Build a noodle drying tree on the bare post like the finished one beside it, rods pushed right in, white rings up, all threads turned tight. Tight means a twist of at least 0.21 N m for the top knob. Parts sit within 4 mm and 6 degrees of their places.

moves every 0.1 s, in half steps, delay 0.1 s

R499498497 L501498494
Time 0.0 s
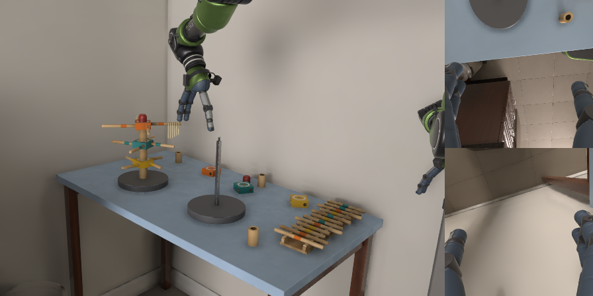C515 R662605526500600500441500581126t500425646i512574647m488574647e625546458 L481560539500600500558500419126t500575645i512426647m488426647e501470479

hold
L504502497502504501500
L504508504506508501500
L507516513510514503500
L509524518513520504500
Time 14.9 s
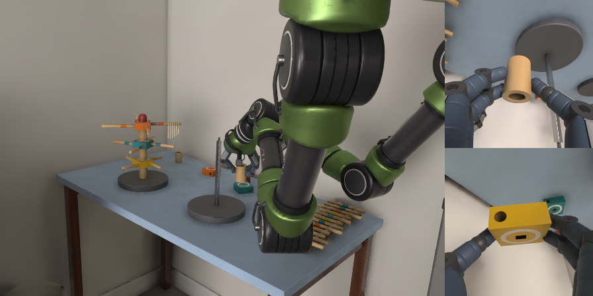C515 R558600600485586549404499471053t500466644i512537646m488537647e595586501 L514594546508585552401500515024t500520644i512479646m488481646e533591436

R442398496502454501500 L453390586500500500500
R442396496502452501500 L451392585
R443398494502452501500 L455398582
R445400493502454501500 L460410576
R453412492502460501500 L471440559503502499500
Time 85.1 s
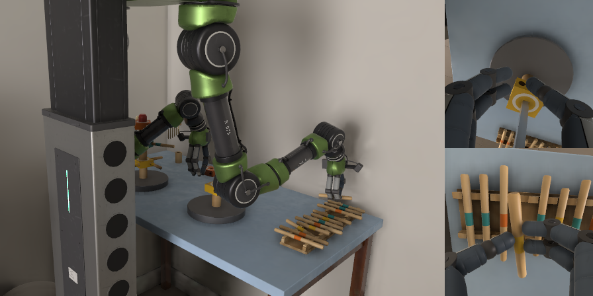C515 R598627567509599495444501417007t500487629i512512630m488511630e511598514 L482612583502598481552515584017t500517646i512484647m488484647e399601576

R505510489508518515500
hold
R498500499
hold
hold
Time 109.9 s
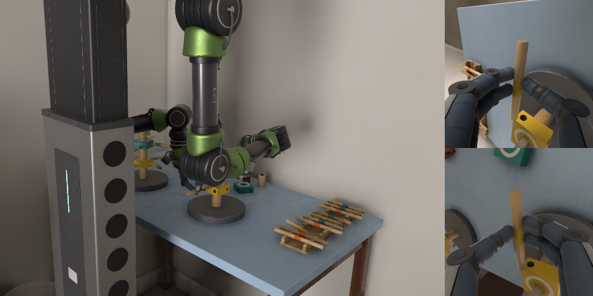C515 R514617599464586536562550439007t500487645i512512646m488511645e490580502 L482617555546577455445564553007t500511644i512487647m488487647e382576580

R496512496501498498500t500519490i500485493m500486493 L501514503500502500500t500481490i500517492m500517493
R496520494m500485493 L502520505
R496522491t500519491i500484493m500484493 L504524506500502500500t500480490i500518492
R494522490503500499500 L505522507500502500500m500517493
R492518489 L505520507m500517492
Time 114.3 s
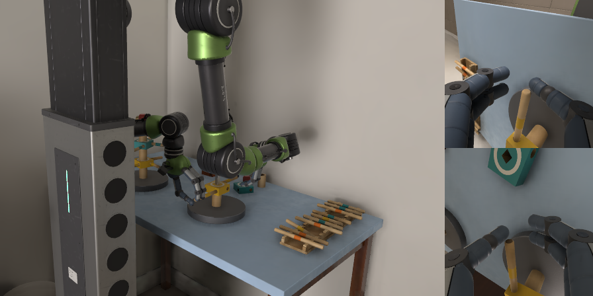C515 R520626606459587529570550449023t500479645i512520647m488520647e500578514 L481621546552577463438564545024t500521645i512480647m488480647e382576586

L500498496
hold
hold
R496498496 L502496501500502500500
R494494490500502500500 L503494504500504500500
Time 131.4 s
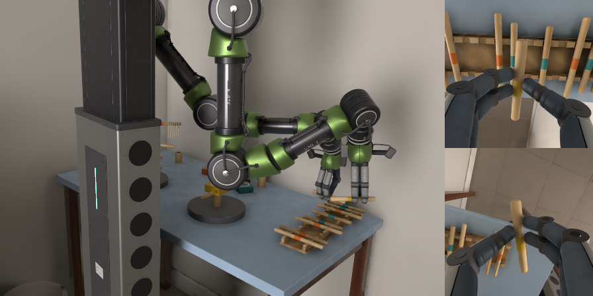C515 R591596495511598485474488404008t500488644i512512646m488512646e505580499 L584614550497600502569501572007t500511644i512487645m488488646e492557564

R554510509487432467500 L438374436517508497500
R544506524485432468500 L427380441514506498500
R536504536482432469500 L420388449510504498500
R524500550479432470500i500494498 L417402465507504499500
R514498563478432471500t500507498m500494498 L416416481
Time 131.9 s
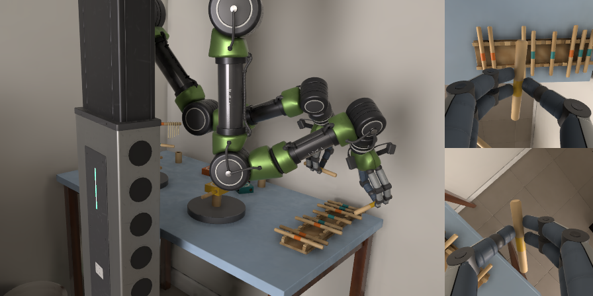C515 R603598499541590488521478405008t500488644i512512646m488512646e506580499 L570587537500599513573491568007t500511644i512487645m488488646e485560557

R503494571476432472500t500508497i500493497m500493497 L420434498501502503500
R495490578476432472500t500510496i500492497m500492497 L425450512498502504500
R487488581473432473500 L432466529496502503500
R481484582473432473500 L439478541496502503500
R475482581471434472500 L445490553495502502500
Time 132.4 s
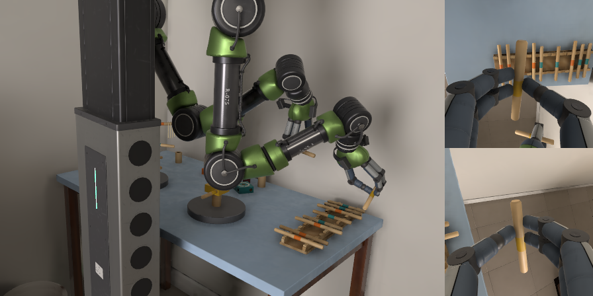C515 R604597515562578499557454432007t500488644i512512646m488512646e501580499 L554575538500599512574492567007t500511644i512487645m488488646e478565557

R471480581471434472500 L450502565
R465478579472434475500 L451514576496502503500
R462474577472432475500 L453522586496502503500
R459474573472432475500 L452530597496502500500
R459474569473432473500 L452538606496500500500
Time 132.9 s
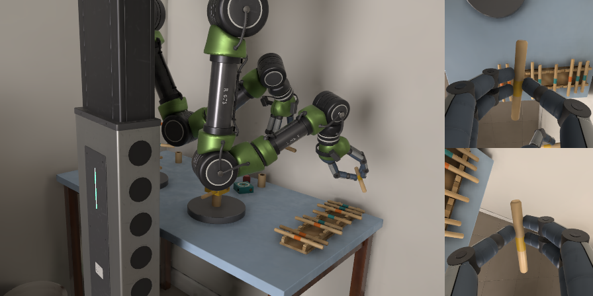C515 R598592533572566519569431478007t500488644i512512646m488512646e495580496 L544577554499600509575495566007t500511644i512487645m488488646e468571566

R459474565475432474500 L447544612496498500500
R456474561475432474500t500506498i500494498m500495498 L440550616496498500500
R456476556474432476500 L431554616495496497500
R456478552474432476500 L423556614495496497500
R456482548475432479500 L415554608493494496500
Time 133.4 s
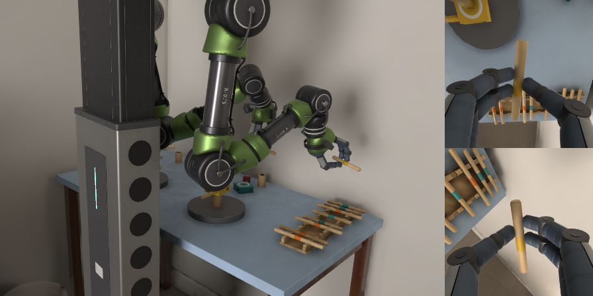C515 R589587548568559543553419526007t500488644i512512646m488512646e492579493 L532588579499600504574498567007t500511644i512487645m488488646e450578579

R456484543475430479500 L411552599490492497500
R455488540475430479500 L405548587490490497500
R454492535475430479500 L403542574490488497500
R454496531474430480500 L402536558488488496500
R451498527476430481500 L405530547488486496500
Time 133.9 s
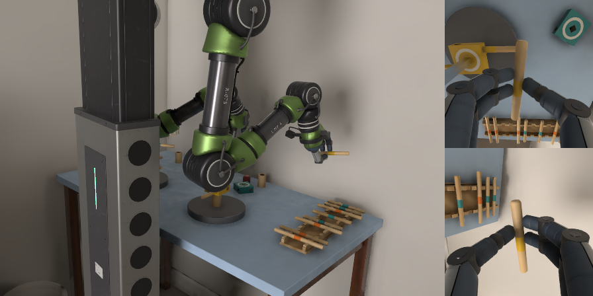C515 R579584558549560564516422561008t500488644i512512646m488512646e492579491 L512599599501600496570502572007t500511644i512487645m488488646e424580583

R453502523476430481500 L412524532488486496500
R452506521475430483500 L420518523489486499500
R452512516475428483500 L431512513488488501500
R451514514475428483500 L442508505487490503500
R450518511478428482500 L453504499488492505500
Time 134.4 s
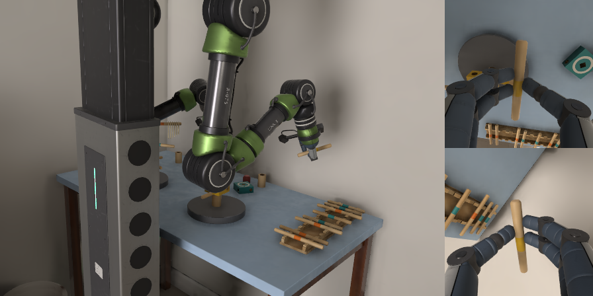C515 R568585563521568570470436571008t500488644i512512646m488512646e493579489 L494603605504599487562508578007t500511644i512487645m488488646e405575575

R451520509478428482500 L462502497489494508500
R450524506478428482500 L470500494489496513500
R451526505478428482500 L475502492488498514500
R452528503478428480500 L482502491488500514500
R453530501480428481500 L485502490488502516500
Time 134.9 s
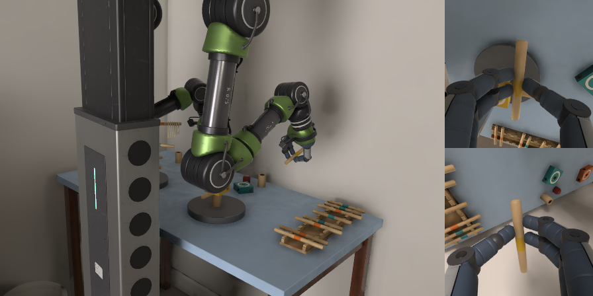C515 R557591564494579561427454551008t500488644i512512646m488512646e492578487 L487604603497598478558519579007t500511644i512487645m488488646e403574571

R453532501480428481500 L487502489489502517500
R453532499479428483500 L490502488488504519500
R453534499479428483500 L491504487488504519500
R454534497480428481500 L491506487486504520500
R453536497480428481500 L487510487486504520500
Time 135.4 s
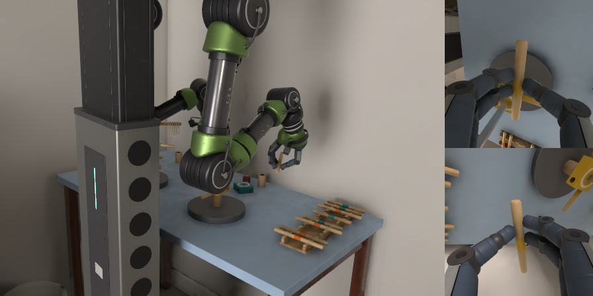C515 R546598564477589540405471510008t500488644i512512646m488512646e492578484 L484605601484594470556534575007t500511644i512487645m488488646e408576572

R453536497479428483500 L485512486487504518500
R453536497479428483500 L483516485485504517500
R454536497479428483500 L481520484485504517500
R455536496481430484500 L478526485483502516500
R454536497481430484500 L478530482483502516500
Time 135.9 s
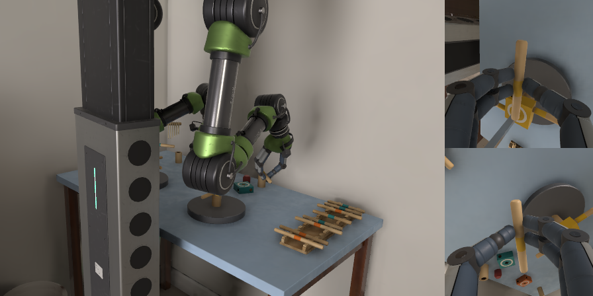C515 R536607563476596511410482461008t500488644i512512646m488512646e493577480 L480608598470587460553550569007t500511644i512487645m488488646e413577574

R454538497481432484500 L477534479482500513500
R455538500483436485500 L477536475483500512500
R457538501487448487500 L481536471487500509500
R462534504491462491500 L487532469489500508500
R474524503496478496500 L493522479
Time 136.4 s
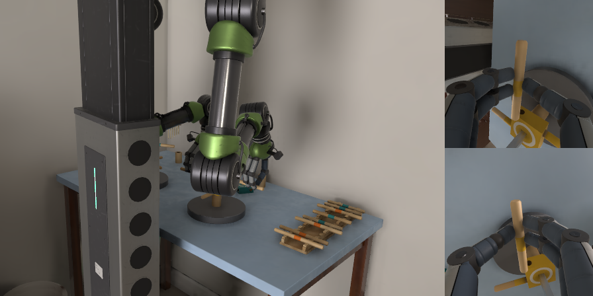C515 R527615563487599489435483426008t500488644i512512646m488512646e497577476 L476615592462578450548563562007t500511644i512487645m488488646e412577573

hold
hold
R498500499 L499500497
R498500499500500500500
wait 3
R501498498 L500500500
L501502498
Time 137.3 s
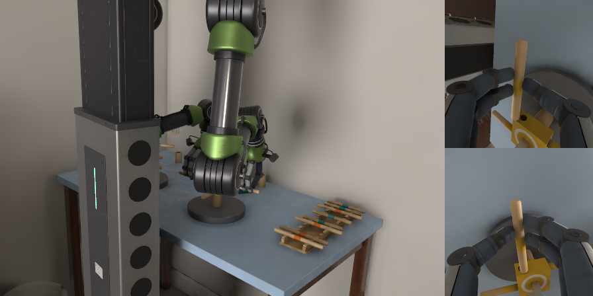C515 R525617563489599486440483422008t500488644i512512646m488512646e499577475 L475618590461576449547564561007t500511644i512487645m488488646e411577573

hold
L501500498
R500500500
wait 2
R497506501t500511495i500491496m500492497 L501506498t500487495i500512496m500513495
R495512502t500514493i500488495m500490496 L501512498t500483492i500515494m500517492
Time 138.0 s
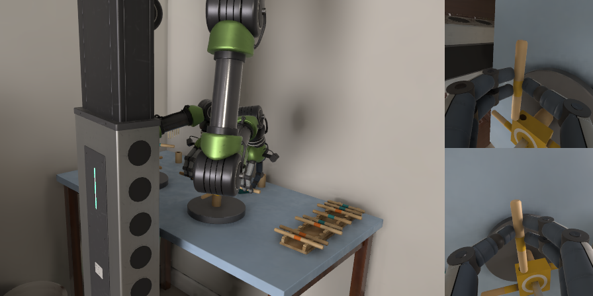C515 R525617563489599486440483422008t500488644i512512646m488512646e499577475 L475618590461576449547564561007t500511644i512487645m488488646e411577573

R494518504501500503500 L504520497
R493522505m500489496 L504522496499500497500t500482491i500515493m500517492
R492520507501502503500 L507520495
R489518508502502501500 L505518494
R490510506 L507512495
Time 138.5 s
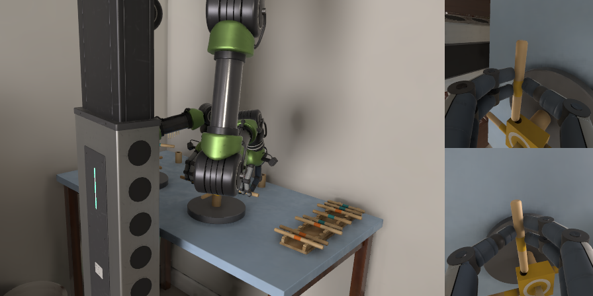C515 R524621564488598487440482422006t500489644i512512646m488513646e499577475 L476622589461576449547564560006t500511644i512488645m488488645e411577573

R490504506 L507504495
L505500494
R494500504 L505500494
R494500504 L505500494
R492500503 L505500494
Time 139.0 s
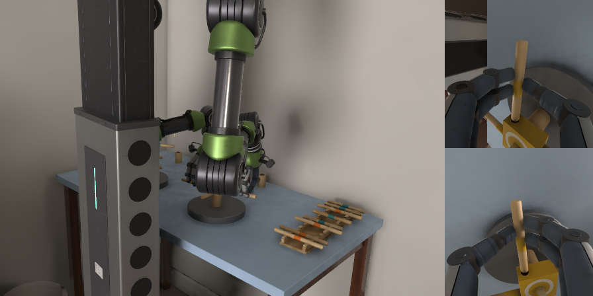C515 R522623565488598487439483422006t500489644i512512646m488513646e500577475 L478623588461577449547564560006t500511644i512488645m488488645e411577574

R493500505 L505500494500498500500
R493498505 L505500494
R492498507 L505498494
R490500506500498500500t500514494i500487495m500488495 L508498493
R489500508t500516492i500485493m500486494 L509498491
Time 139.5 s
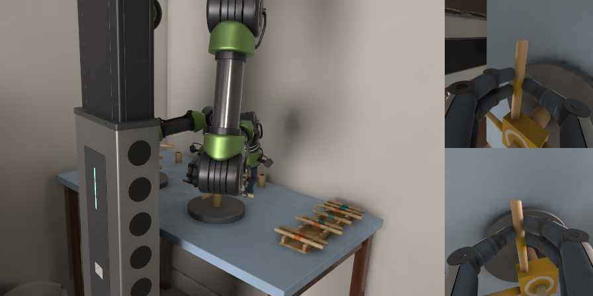C515 R521623566488598487439483422006t500489644i512512646m488513646e500577476 L479623587462577448547564561006t500511644i512488645m488488645e412577575

R487500507t500518491i500483492m500484493 L512500490
Rt500519490
Rm500484493
hold
hold
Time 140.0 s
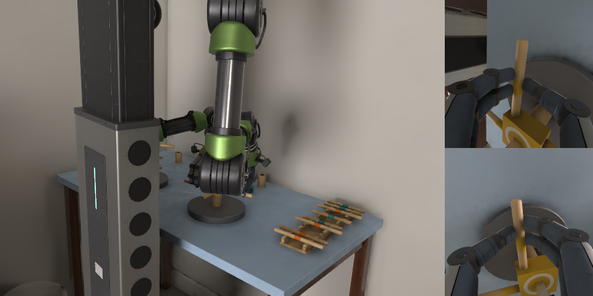C515 R519623567488598487440483422006t500489643i512512646m488512646e501577477 L480623586461576448547564561006t500511644i512488645m488488645e412577576

Rt500524487i500478489m500479490 L501498498t500477488i500520491m500521490
R500498500t500519490i500483492m500484493 L500498500t500482490i500516493m500517492
Rt500507497i500494498m500494498 Lt500494497i500505498m500506498
Rt500499500i500501500m500501500 L500498500t500501500i500499500m500499500
Rt500498500i500502500m500502500 Lt500502500i500498500m500498500
Rt500497500i500503500m500503500 Lt500503500i500497500m500497500
Rt500496500i500504500m500504500 Lt500504500i500496500m500496500
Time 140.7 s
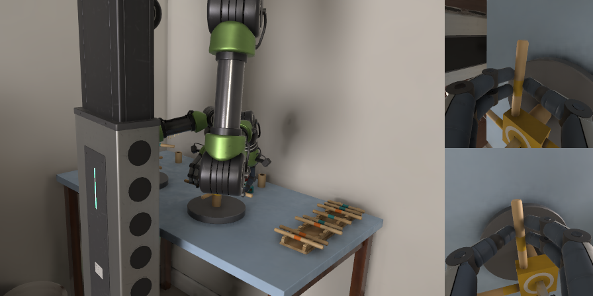C515 R519623568488598487440483422010t500487644i512514646m488514646e501577477 L480623586462577448547564561010t500514644i512486646m488486646e412577576

Rt500494501i500505500m500505500
Rt500494501 Lm500497500
Rt500496501 Lt500503501i500498500m500497500
Rt500497501 Lt500503502i500498501
R502500496 L496500500t500503502i500498501m500498501
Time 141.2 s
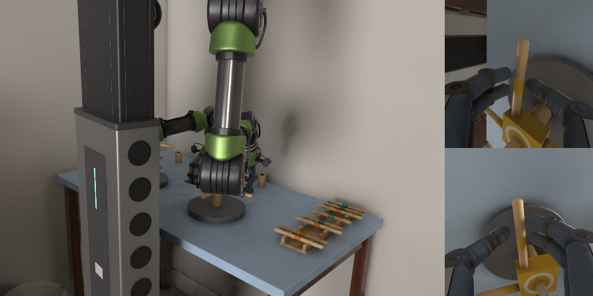C515 R519623568488598487440483422022t500481645i512519646m488519646e501577477 L480623586462577448547564561019t500518644i512482646m488482646e412577576

R509500491 L485500508t500502501
R520500483500498500500 L471502519i500499500
R530502475498498499500 L456502530500498500500t500501500
R536502469498498499500 L449502535502498501500
R532502462497498496500 L445496531
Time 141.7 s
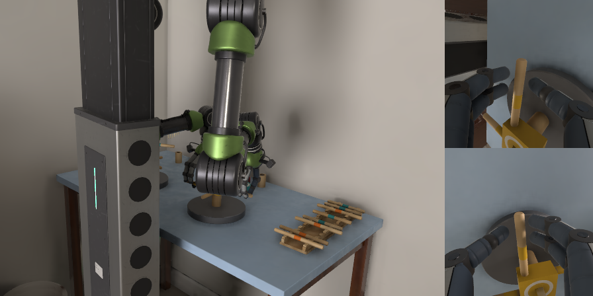C515 R523623565488598487441482421023t500479645i512520646m488520646e500577476 L475623590462576448546564561023t500521646i512481646m488480647e410577573

R524500456 L445490520501500503500
R510498458 L455484505
R500494464500498500500 L467482495
R494496477 L481486493
hold
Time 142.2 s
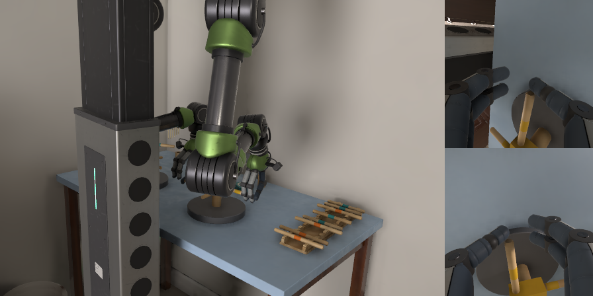C515 R527623556489598486442482421023t500479645i512520646m488520646e495575470 L465621593462576448545565561024t500521646i512480646m488480647e406574566

R497500496
L500500500500500500500
hold
L501500498
R496498500500502500500 L503498499500502500500
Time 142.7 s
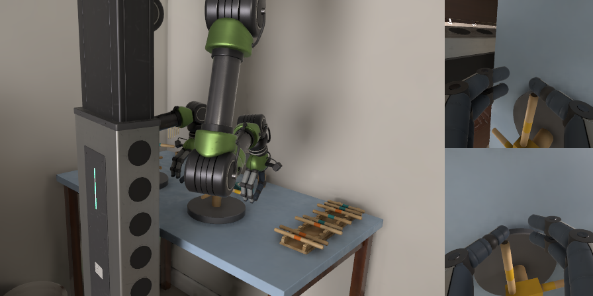C515 R526622556489598486442482421023t500479645i512520646m488520646e494574469 L465620593462576448545565561024t500521646i512480646m488480647e405574566

R493496501500504500500 L505496498500504500500
R491496504 L508496497
R492498507 L509498496
R494498508 L508498493500498500500
R495498506500498500500 L504498491
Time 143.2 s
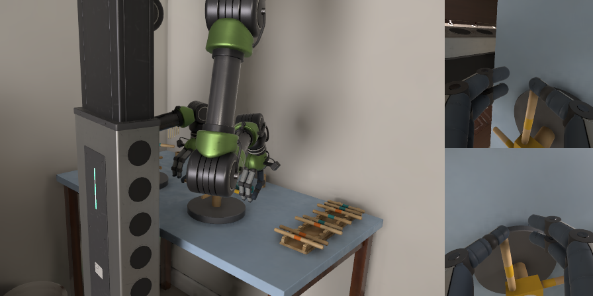C515 R525622556489598486440482422023t500479645i512520646m488520646e495574469 L466620592461576449546565561024t500521646i512480646m488480647e406575567

R492498507 L507498490
R488498510 L511498487
R485500513 L515500487
R483500512 L518500487
R483500512t500499501 L518500487
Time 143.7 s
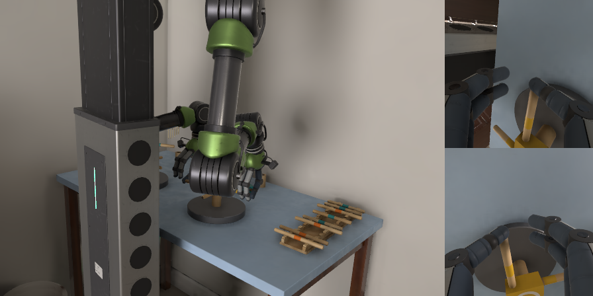C515 R524622558490598485441482421023t500479645i512520646m488520646e497575470 L468620590461576449545565561024t500521646i512480646m488480647e405575568

R483498512 L518498487
R483498512 L518498487
R483498512 L518498487t500500499
R483500512 L518500487
R485500513 L518500487
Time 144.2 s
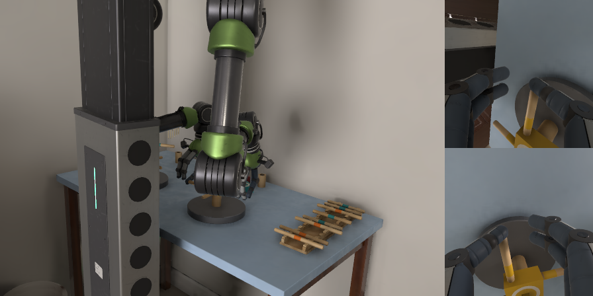C515 R521622560490598485441482422025t500478646i512520646m488520646e499575471 L471620588461576449545565562024t500521645i512480646m488480647e406575571

R486500511t500501499 L517500488
R487498509 L514498489
hold
Lt500500501
L509498496
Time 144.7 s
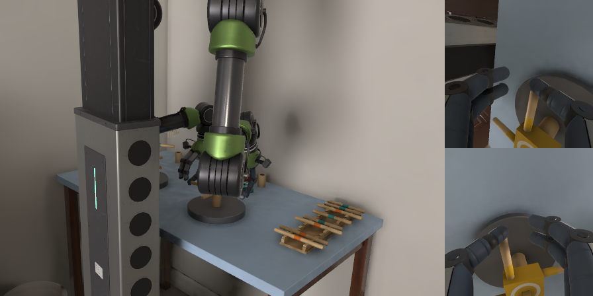C515 R519622561490598485440482422024t500478645i512520646m488520646e500576471 L472620587460576449545565562024t500521645i512480646m488480647e407576573

hold
Rt500501500
hold
R496498504 L504500496
R499498502 L503500499
R498498499501498503500t500501500 L502500501
R496500498501500503500 L503498504499504497500
R494500495500504500500 L504498504498508499500
